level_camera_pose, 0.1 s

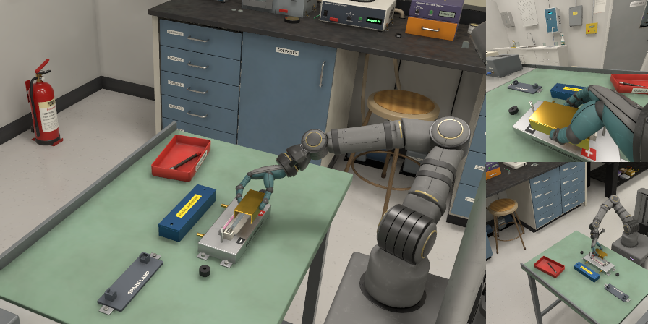R 57 753 1105, -29 67 -68, -92 1 39, 42, tips 13 11 105, 17 65 105, 4 66 105. Base. Camera 842, 3 50 86, 100 -5 0
R514688526471567432408501539042t500500500i500500500m500500500 B500500500

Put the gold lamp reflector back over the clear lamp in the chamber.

R507690526471568432408500540027t501520496i500487498m500493499
